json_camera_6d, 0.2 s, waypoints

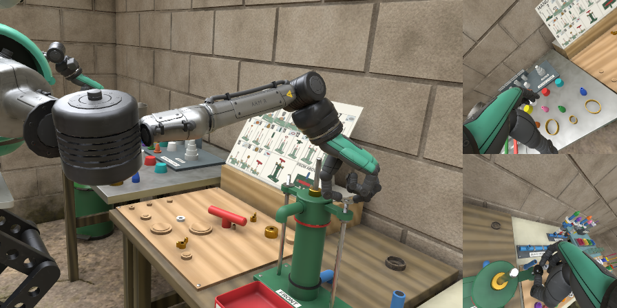R 207 90 702, -5 96 27, 100 7 -4, 9, tips 18 29 107, 18 63 108, 6 43 67, -10 41 60, -22 41 54. L -455 -133 1308, -6 96 27, -81 11 -58, 96, tips 15 12 123, 21 -106 124, 4 -106 125, -12 -107 122, -28 -104 102. Camera 501, 6 -96 -27
{"right": {"position": [0.207, 0.090, 0.702], "rotation": [0.057, -0.266, 0.962, 0.997, 0.068, -0.040], "gripper": 0.009, "thumb": [0.018, 0.029, 0.107], "index": [0.018, 0.063, 0.108], "middle": [0.006, 0.043, 0.067], "ring": [-0.010, 0.041, 0.060], "little": [-0.022, 0.041, 0.054]}, "left": {"position": [-0.455, -0.133, 1.308], "rotation": [0.589, 0.256, -0.766, -0.806, 0.115, -0.581], "gripper": 0.096, "thumb": [0.015, 0.012, 0.123], "index": [0.021, -0.106, 0.124], "middle": [0.004, -0.106, 0.125], "ring": [-0.012, -0.107, 0.122], "little": [-0.028, -0.104, 0.102]}}

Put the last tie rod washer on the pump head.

{"right": {"position": [0.207, 0.099, 0.705], "rotation": [0.057, -0.266, 0.962, 0.997, 0.068, -0.041], "gripper": 0.005, "thumb": [0.017, 0.031, 0.105], "index": [0.019, 0.059, 0.107], "middle": [0.006, 0.043, 0.067], "ring": [-0.010, 0.041, 0.059], "little": [-0.021, 0.041, 0.054]}, "left": {"position": [-0.455, -0.133, 1.308], "rotation": [0.590, 0.256, -0.766, -0.805, 0.115, -0.582], "gripper": 0.096, "thumb": [0.015, 0.012, 0.123], "index": [0.021, -0.106, 0.124], "middle": [0.004, -0.106, 0.125], "ring": [-0.012, -0.107, 0.122], "little": [-0.028, -0.104, 0.102]}}
